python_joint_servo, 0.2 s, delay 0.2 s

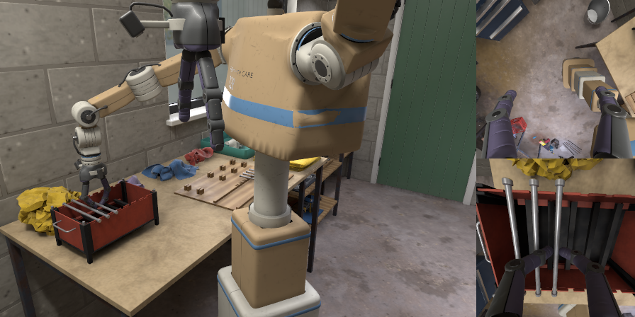R joints 67 17 -96 26 -65 1 -112, 472 -336 135, 0 0 -100, -84 -54 0, 8, tips 0 -12 146, 0 13 146. L joints 158 42 -135 111 -84 44 -129, 321 362 559, 0 0 -100, 0 -100 0, 126, tips 0 75 146, 0 -74 147. Torso joints 724. Base. Camera 448 796 672, -37 -87 -34, -92 39 1
right.servo_j([1.177, 0.293, -1.672, 0.452, -1.131, 0.019, -1.963])
right.gripper.move(0.008)
right.move_thumb(0.000, -0.012, 0.146)
right.move_index(0.000, 0.013, 0.146)
left.servo_j([2.750, 0.738, -2.352, 1.929, -1.461, 0.775, -2.246])
left.gripper.move(0.126)
left.move_thumb(0.000, 0.075, 0.146)
left.move_index(0.000, -0.074, 0.147)
torso.move(0.724)
base.move(0.000, 0.000, 0.000)

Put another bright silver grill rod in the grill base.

right.servo_j([1.210, 0.460, -1.560, 0.782, -1.229, -0.124, -1.813])
right.gripper.move(0.012)
right.move_thumb(0.000, -0.015, 0.146)
right.move_index(0.000, 0.014, 0.146)
left.servo_j([2.751, 0.739, -2.352, 1.931, -1.462, 0.775, -2.245])
